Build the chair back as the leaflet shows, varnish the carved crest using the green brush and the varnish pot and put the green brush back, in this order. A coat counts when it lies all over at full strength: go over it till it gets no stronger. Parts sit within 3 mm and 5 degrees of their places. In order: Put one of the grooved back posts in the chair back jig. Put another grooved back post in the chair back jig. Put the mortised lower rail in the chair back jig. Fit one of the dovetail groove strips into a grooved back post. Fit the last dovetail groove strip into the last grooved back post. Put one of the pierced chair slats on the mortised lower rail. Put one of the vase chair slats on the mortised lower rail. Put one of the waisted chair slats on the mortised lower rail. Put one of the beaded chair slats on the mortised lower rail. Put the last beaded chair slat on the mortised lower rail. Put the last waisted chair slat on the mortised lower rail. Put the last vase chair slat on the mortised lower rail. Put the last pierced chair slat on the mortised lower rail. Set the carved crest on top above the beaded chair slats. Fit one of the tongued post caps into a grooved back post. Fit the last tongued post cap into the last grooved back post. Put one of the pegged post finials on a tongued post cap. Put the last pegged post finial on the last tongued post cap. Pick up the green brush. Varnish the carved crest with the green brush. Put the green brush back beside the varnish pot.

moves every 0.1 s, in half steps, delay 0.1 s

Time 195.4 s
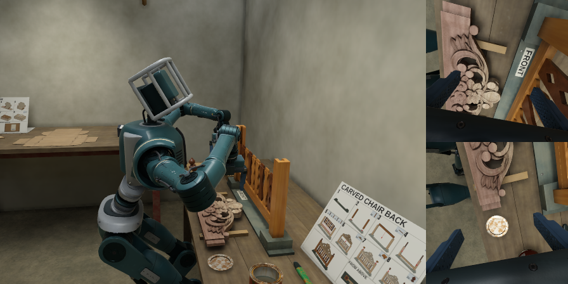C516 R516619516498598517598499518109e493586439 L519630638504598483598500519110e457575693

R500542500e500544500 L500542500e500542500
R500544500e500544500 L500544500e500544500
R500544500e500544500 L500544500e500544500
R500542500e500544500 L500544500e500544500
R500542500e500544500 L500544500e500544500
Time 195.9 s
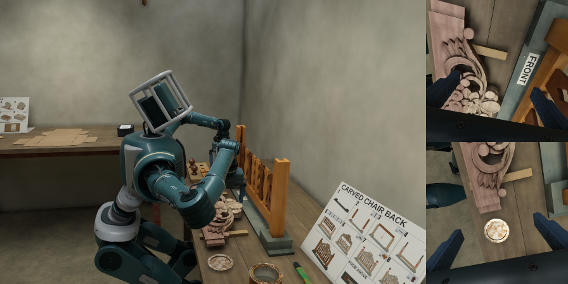C516 R516631516498598517598499518109e493598439 L519642638504598483598500519110e457587693

R500544500e500544500 L500544500e500544500
R500548500e500546500 L500546500e502546499
R500544500e500544500 L500544500e502544499
R500542500e500542500 L500542500e500542500
R500540500e500540500 L500540500e500540500
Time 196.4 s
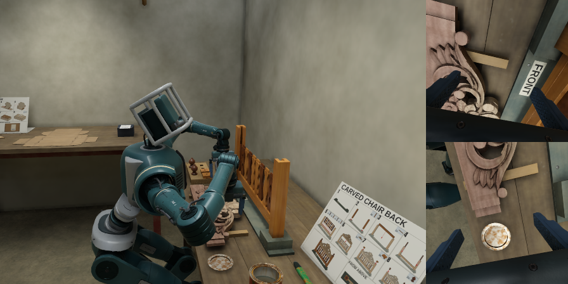C516 R516643516497598517598499518109e493610439 L519654638504598483598500519110e457600693

R500540500e500542500 L500540500e500542500
R500538500e500542500 L500538500e500542500
R500532500e503540501 L500532500e500540500
R500522500e503530501 L500522500e500528500
R500512500e500516500 L500512500e500514500
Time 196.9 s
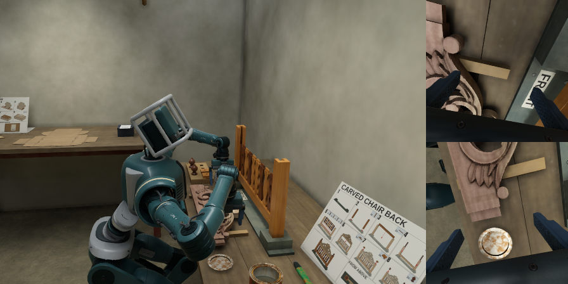C516 R516653516498598517598499518109e493621439 L519664638504598482598500519110e457611693

L500504500
hold
hold
hold
B496502500
B485506500
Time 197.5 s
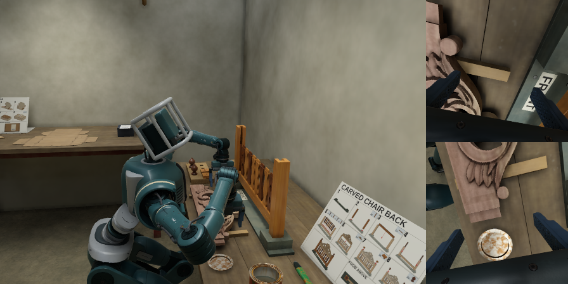C516 R516655516498598517598499518109e494623439 L519666638504598483598500519110e457612693

B470511500
B457515499
B451517499
B452517499
B460514499
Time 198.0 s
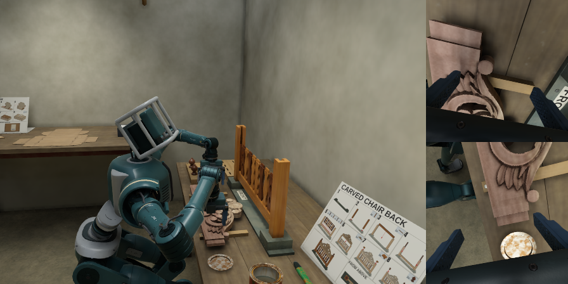C516 R498655519497598517598499518109e476623442 L501666640504598483598500519110e440612696

B474509500
B489504500
hold
hold
hold
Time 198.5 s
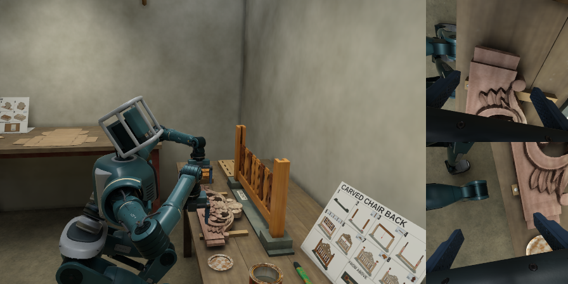C516 R484655521498598517598499518109e462623444 L488666642504598482598500519110e426612698

hold
hold
R514504503
R533510507
R560518511
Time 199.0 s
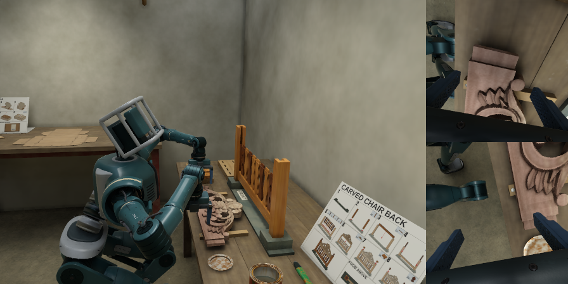C516 R487655521498598517598499518109e463623444 L488666642504598482598500519110e427612698

R583526515
R590532516
R583534515
R553532509
R526528505
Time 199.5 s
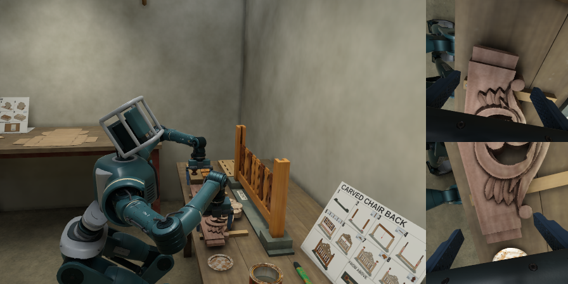C516 R508663525497598517598500518109e474624450 L488666642504598483598500519110e427612698

R509516501
R502506499
hold
R500500500
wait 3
R503500501
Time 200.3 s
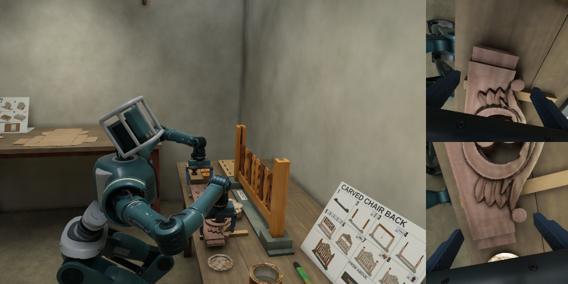C516 R509666525497598517598499518109e475625451 L488666642504598482598500519110e427612698

hold
R500500500
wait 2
R500510500 L500510500
R500520500e497500497 L500522500
R500534500e497504497 L501536502
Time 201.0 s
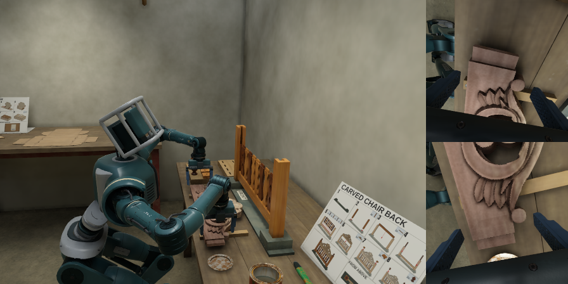C516 R510667525498598517598499518109e475625451 L488667642504598482598500519110e427613698

R502542499e496510495 L501542502
R503540501 L501538502
R501526502503500501460 L501526502500500500460
R498514501500498500460 L501514502500500500460
R500504500500500500460 L502504499500500500460
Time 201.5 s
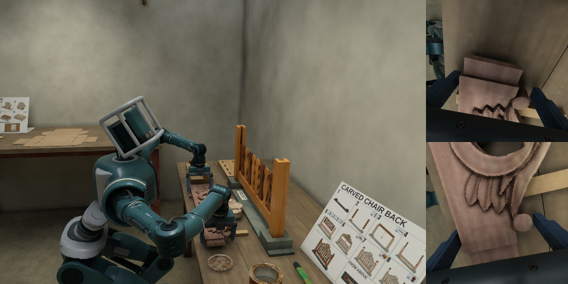C516 R510676526497598518598500518109e475627451 L488676643503598483598500519107e428616698

R500500500500500500460 L502500499500500500460
R500500500500500500490 L502500499499500498490
R500500500500500500490 L500500500499500498490
R500500500500500500490 L500500500500500500490
hold
R500496500 L500496500
R500484500 L502484499
R503464501501500497500 L502464499501500497500
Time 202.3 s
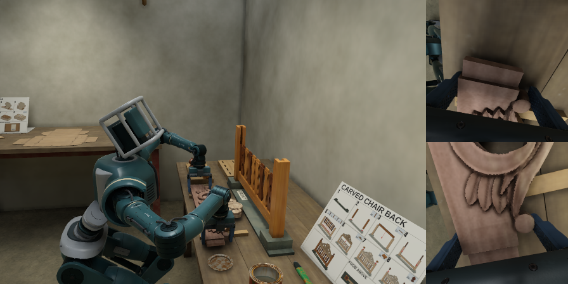C516 R510676525497598517598500518098e475628451 L488677643503598482598500519099e428616698

R505434502501500491500 L504434500503500490500
R507414502502500484500 L507414502502500484500
R511406502504500473500 L511406502504500473500e474476499
R516404502505500464500 L515404500505500464500
R516406502506500461500 L516406502506500461500
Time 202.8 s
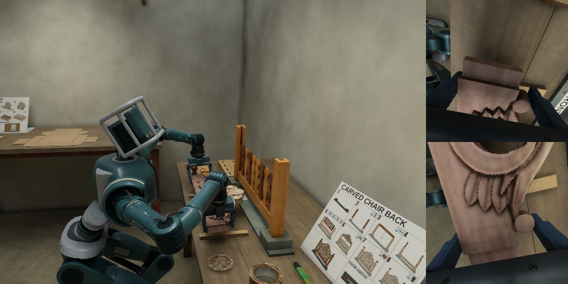C516 R512659526508598520598488518098e473623450 L490659643515598485598488519099e424612698

R519410503507500458500 L519410503507500458500
R521414505507500458500e481480490 L520412503507500457500
R523416504507500458500 L522416502507500458500
R525414503507500458500 L525414503507500458500
R527414504507500458500 L527414504507500458500e483492500
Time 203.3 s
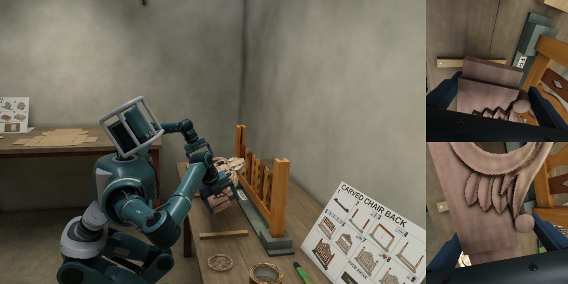C516 R517635527544586526586451516098e469618448 L495635644550586492586452517099e417610699

R533414507507500458500 L532414505507500458500e485488500
R535414508507500458500 L536414505507502458500
R540414508507500458500 L539414506507502458500
R542414507507500458500 L541414506507502458500
R546414508509500458500 L547414505507502457500
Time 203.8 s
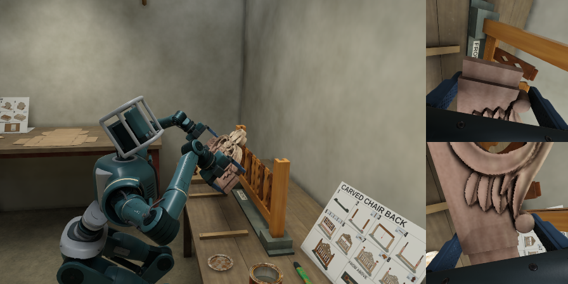C516 R526612528573561531561422511098e468615448 L504612646579562497561422512099e414607698

R549414509507500458500e507490506 L550414506507502458500
R551414510507500458500e507490506 L552414507507502458500
R554412511507500458500 L553412509507502457500e512488493
R556414510507498458500 L555414509507502458500e517490493
R558416512508498460500 L557416508508502460500e524488491
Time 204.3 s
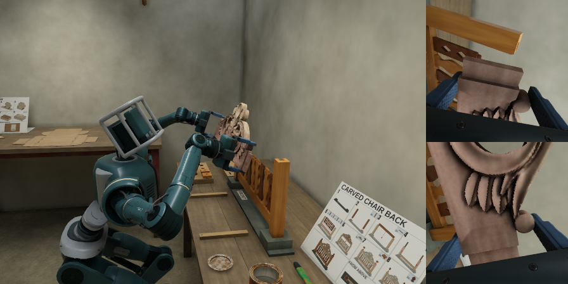C516 R540589531590527533527404505098e471613451 L518589649596527501527404506099e417605697

R563432512507500467500 L564432509506502466500e530488488
R567448512505500474500 L569448512505502474500
R569472512503498486500 L571470511502500484500
R567488512502498493500 L568488510502500493500
R559502513 L562502510
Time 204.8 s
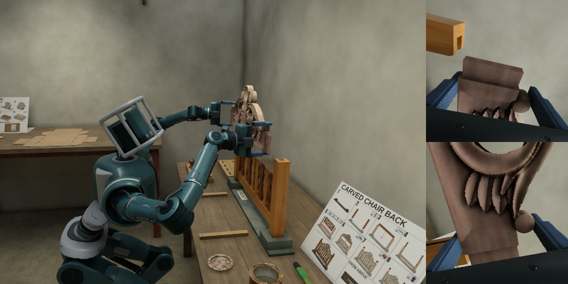C516 R557572534594500534501400500098e478612457 L536572652600501502501400501099e426601694

R547508512 L550510508
R528516506 L529518504
R510524503 L511522500
R501516502 L502516499
R498506501
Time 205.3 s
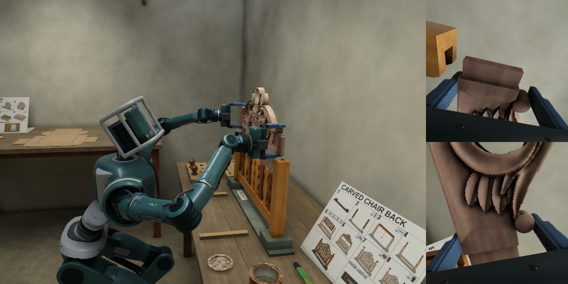C516 R568575536594499535499400500098e483613461 L547576654600500502500400500099e433602692

hold
hold
R497502503 L498504501
R497508503500500500500 L498510501
R499512503 L500514500
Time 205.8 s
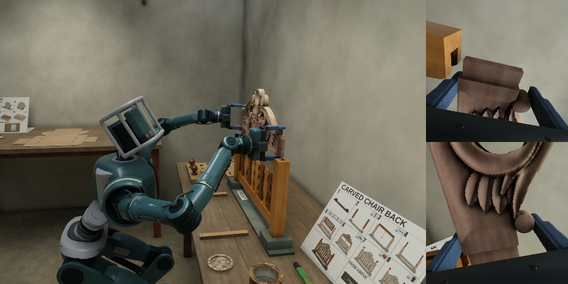C516 R568577536594500535500400500098e483614461 L547577654600500502500400500099e433602692

R498514501 L499514498
R498514501 L499514498
R498514501 L499514498e498500501
R498510501 L499512498
R498506501 L497506499
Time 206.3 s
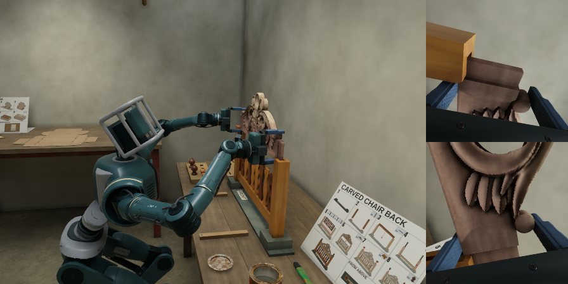C516 R568581536594500534500400500098e483616460 L547581655600500502500400501099e432604693

hold
R498500501
R498498501
hold
R498498501 L500500500
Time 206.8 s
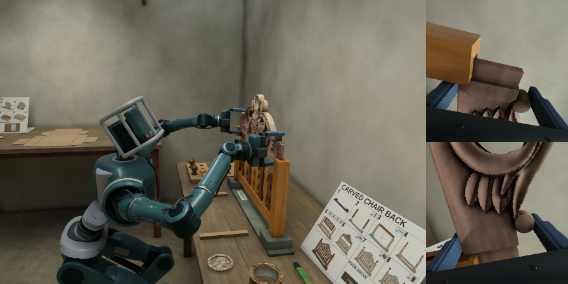C516 R568582536594500534500400500098e482617459 L547582655600500502500400500099e432604693

R498508501 L499510498
R498522501 L499522498
R498538501 L499538498
R498548501e490516487 L499548498
R499552503 L500552500
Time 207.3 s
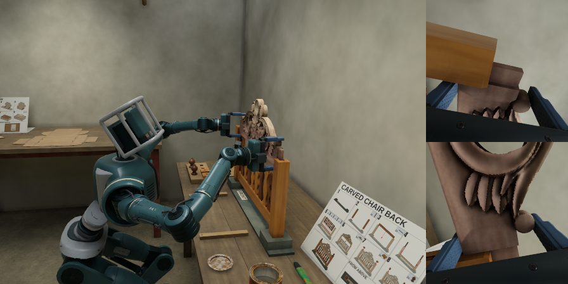C516 R568588536594500534500400500098e482619458 L547589655600500502500400500099e432607694

R498548501 L497550499
R498540501 L497540499
R498526501 L499526498
R498520501 L499520498
R498518501 L499518498
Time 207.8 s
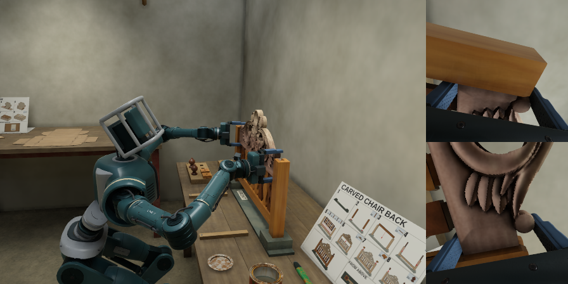C516 R568599536594500534500400500098e480624456 L547600655600500502500400500099e432613696

R498514501 L499514498
R498510501 L499510498
R498506501 L499506498
hold
hold
R501506502501500502512 L500506500501502502511
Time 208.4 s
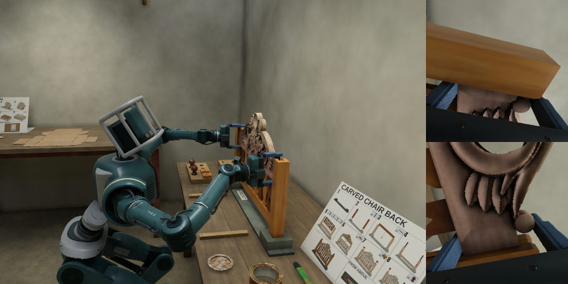C516 R568602536594499534499400500098e480625456 L547602655600499502499400500099e432615697

hold
L501504502
hold
R494500496 L492500501e492494501
R479500491 L477500501e481496505
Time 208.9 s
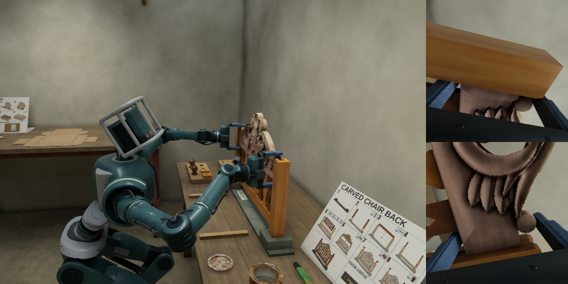C516 R568603536594499534500400499110e480625456 L547603655600500501500400500110e432615697

R462498485 L460498501500500500460
R447498480 L446498500498500501460
R443500475497500510500 L440508506499498509460
R447502469491500525500 L442526516499496524460
R454506464484500541500 L448548527496496540468
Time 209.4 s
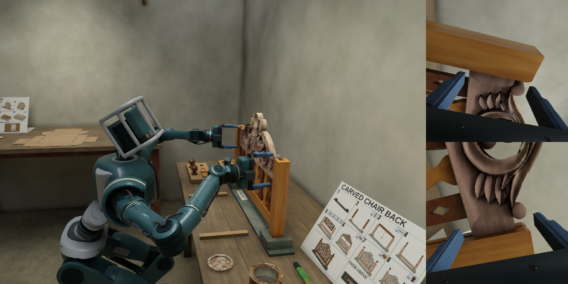C516 R557603532594502534502400500110e473625450 L535604655600502502502400500092e423616699

R459510462482500552500 L450566532495496553500
R461512460480500559500 L450578537494494562500
R459512460478498560500e507460512 L450582541495494564500
R455508457478498560500 L448586544495496564500
R455508455480500559500 L447586544493496565500
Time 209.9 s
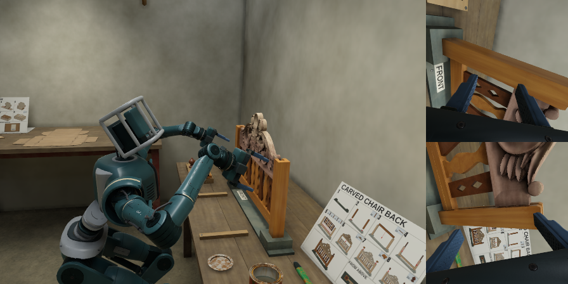C516 R546605521581550530547414517110e470617449 L521621664587549505549413506060e414616701

R454508454478500560500 L447588544494494567500e506492498
R453506450478500560500 L447588546496494566500e513486495
R453504450478502558500e515456528 L449584546495494564500e520492496
R455502451478502558500e504444526 L450580541494494562500e530494495
R456500453480502553500e485432523 L454574535495494558500
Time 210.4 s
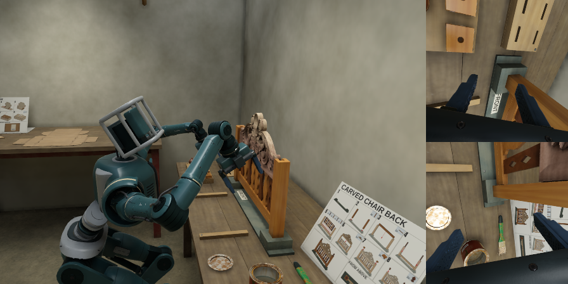C516 R533607508542589516584455531110e474607455 L506645676543590503589457514060e415615701

R462500459484500543500e465428516 L467558526498496544500
R466498462486500536500e455424517 L474552521499498537500
R469496465489502528500e457434517 L481546516498498529500
R474496467494502517500e462458508 L487542511498498518500
R482498475497502508500e474478499 L493528505
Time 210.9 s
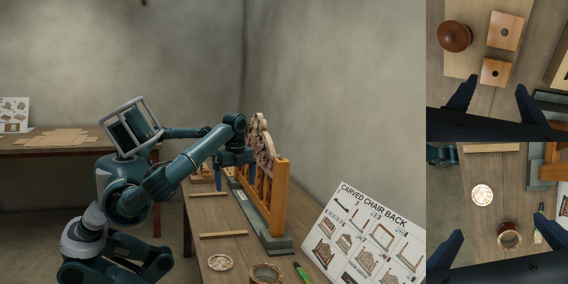C516 R522606497504600502593496535110e466588460 L497662682503600500598497517060e423615699

R491500488 L498514501
hold
hold
hold
hold
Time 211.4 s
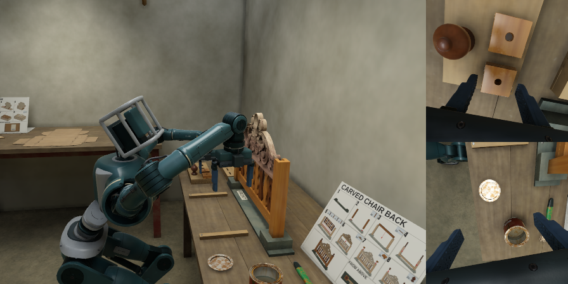C516 R520606494501600501594499535110e462586460 L496665683501600500598500518060e423616699

L501510502
L501522502
L501528502
L503524501501498502500
L502516499
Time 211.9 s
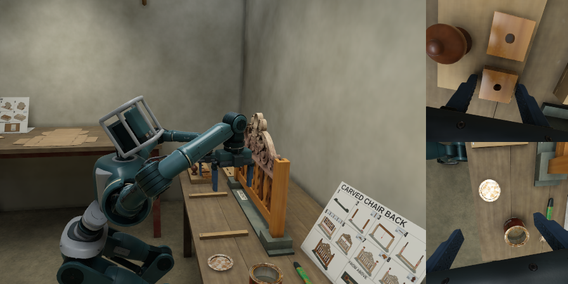C516 R520606494501600500594499535110e462586460 L497670683500600500598500518060e423617700

L500506500500500500500
hold
L500498500500500500460
L500498500500500500460
L500500500500500500460
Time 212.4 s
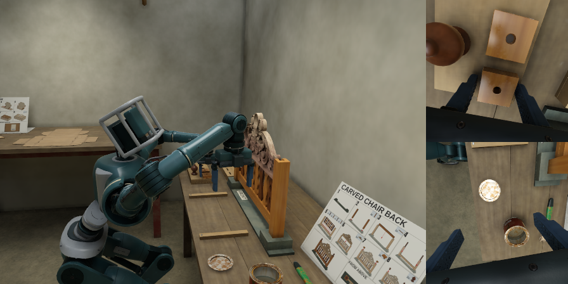C516 R520606494501600500594499535110e462586460 L497671683500600500598500519055e424617700

L500500500500500500460
L500500500500500500490
L500500500500500500490
L500500500500500500490
hold
L500498500
L500488500
L502476499
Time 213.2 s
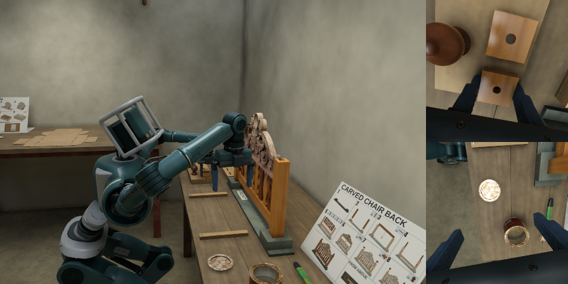C516 R520606494501600500594499535110e462586460 L497671684500600500598500519049e424617700

L502470499
L500472500
L500482500
hold
hold
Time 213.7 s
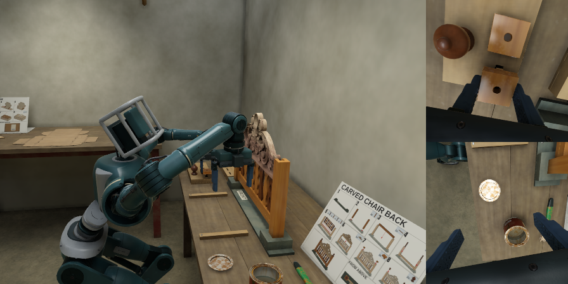C516 R520606494501600500594499535110e462586460 L497665683500600500598500519049e424616699

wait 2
R500498500 L500498500
R500492500e500492500 L500490500e497488499
R500482500e500482500 L500482500e497478499
R499472498e500472500 L500474500e498470501
R500466500e500464500 L500466500e500464500
R500458500e501458502 L500456500e500458500
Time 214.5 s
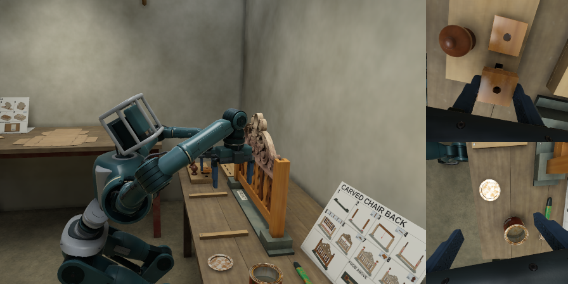C516 R520602494501600500594499535110e462582460 L497661683500600500598500519049e424612699

R500450500e501454504 L500448500e500456500
R500448500e501454504 L500448500e500456500
R500452500e501456502 L500452500e500456500
R500458500e500458500 L500458500e500458500
R500458500e500458500 L500458500e500458500
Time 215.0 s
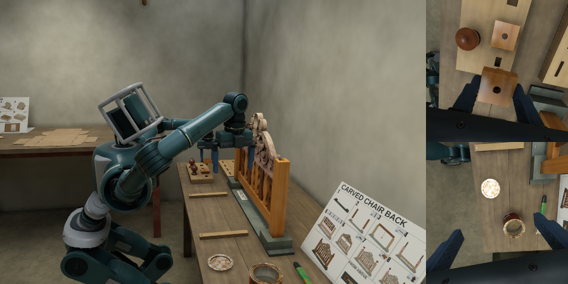C516 R520589494501600500594499535110e462570461 L497648683500600500598500519049e424600699

R500458500e500458500 L500458500e500460500
R500460500e500458500 L500460500e500458500
R500460500e500458500 L500460500e500458500
R500460500e500458500 L500460500e500458500
R500458500e500458500 L500458500e500458500
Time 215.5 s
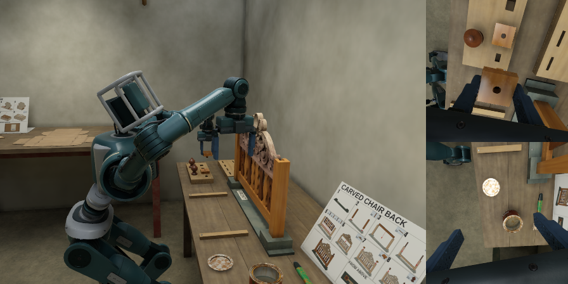C516 R520578494501600500594499535110e462559461 L497637684500600500598500519049e424588699

R500460500e500460500 L500460500e500458500
R500462500e500462500 L500462500e500462500
R500464500e500462500 L500464500e500464500
R500460500e500460500 L500460500e500462500
R500458500e500458500 L500458500e500460500
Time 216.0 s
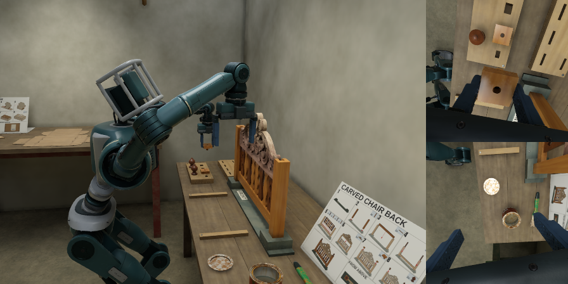C516 R520567494501600500594499535110e462548461 L497626684500600500598500519049e424578699

R500458500e500458500 L500456500e500458500
R500460500e500460500 L500458500e500458500
R500462500e500460500 L500460500e500460500
R500460500e500460500 L500462500e500460500
R500460500e502460499 L500462500e500460500
